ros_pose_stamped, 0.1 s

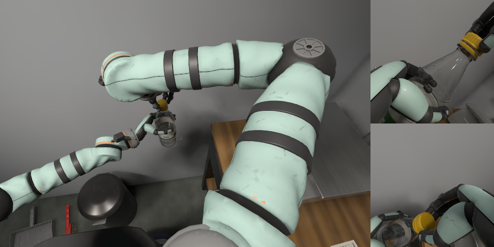R 453 -201 250, 0 0 -100, 74 -67 0, 23, tips 9 20 104, 17 56 105, 3 55 105. L 445 -219 153, -22 -98 0, -98 22 0, 36, tips 13 -18 104, 17 -68 105, 4 -66 105. Camera 82 -214 681, 56 -8 -83, -14 -99 0
right_pose: {position: {x: 0.4532, y: -0.2007, z: 0.2496}, orientation: {x: -0.914, y: -0.405, z: 0.000, w: 0.002}}
right_gripper: {position: 0.0229}
right_thumb: {thumb_x: 0.0086, thumb_y: 0.0200, thumb_z: 0.1042}
right_index: {index_x: 0.0173, index_y: 0.0560, index_z: 0.1049}
right_middle: {middle_x: 0.0034, middle_y: 0.0549, middle_z: 0.1052}
left_pose: {position: {x: 0.4455, y: -0.2189, z: 0.1530}, orientation: {x: 0.442, y: -0.551, z: 0.440, w: 0.554}}
left_gripper: {position: 0.0361}
left_thumb: {thumb_x: 0.0132, thumb_y: -0.0181, thumb_z: 0.1035}
left_index: {index_x: 0.0175, index_y: -0.0677, index_z: 0.1051}
left_middle: {middle_x: 0.0038, middle_y: -0.0658, middle_z: 0.1049}

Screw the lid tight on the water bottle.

right_pose: {position: {x: 0.4529, y: -0.2006, z: 0.2499}, orientation: {x: -0.928, y: -0.373, z: 0.000, w: 0.002}}
right_gripper: {position: 0.0083}
right_thumb: {thumb_x: 0.0226, thumb_y: 0.0530, thumb_z: 0.0902}
right_index: {index_x: 0.0165, index_y: 0.0330, index_z: 0.0953}
right_middle: {middle_x: 0.0039, middle_y: 0.0456, middle_z: 0.1018}
left_pose: {position: {x: 0.4451, y: -0.2186, z: 0.1530}, orientation: {x: 0.444, y: -0.550, z: 0.443, w: 0.551}}
left_gripper: {position: 0.0216}
left_thumb: {thumb_x: 0.0145, thumb_y: -0.0460, thumb_z: 0.0945}
left_index: {index_x: 0.0173, index_y: -0.0558, index_z: 0.1042}
left_middle: {middle_x: 0.0041, middle_y: -0.0528, middle_z: 0.1010}
